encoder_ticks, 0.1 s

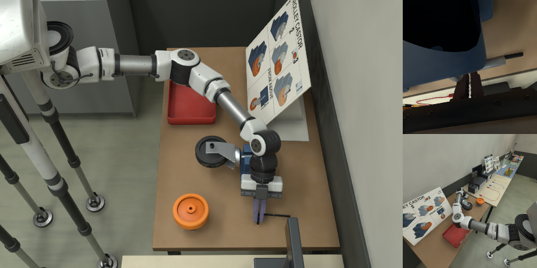R joints -2 77 86 75 80 64 43, 689 -476 16, -20 -54 -82, 94 -35 0, 5. Torso joints 643. Camera 425 -947 1150, 13 57 -81, 97 -26 -3
2026,2920,3022,2898,2963,2773,2542,5,643

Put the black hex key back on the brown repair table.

2025,2919,3022,2898,2963,2773,2544,23,643
